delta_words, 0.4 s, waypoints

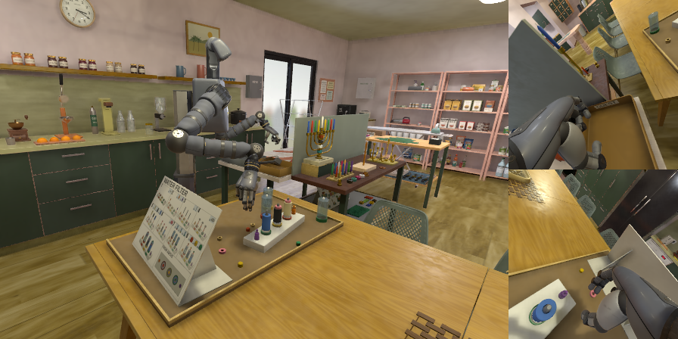R -2 424 997, 0 100 0, -26 0 -96, 38, tips 15 20 124, 23 73 125, 6 74 125, -10 40 66, -21 39 60. L 137 343 1908, 0 100 0, -92 0 38, 28, tips 16 -17 107, 16 -77 108, 6 -44 74, -10 -41 66, -21 -39 59. Base. Camera 1361, 1 27 96, 100 -3 0

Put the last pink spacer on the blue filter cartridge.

R left 67 down 25 near 52 cw 11 close 1t499500500m500500500r500500500l500500500 L right 0 close 1t500500500i500501500m500500500r500500499l500500500 B500500500
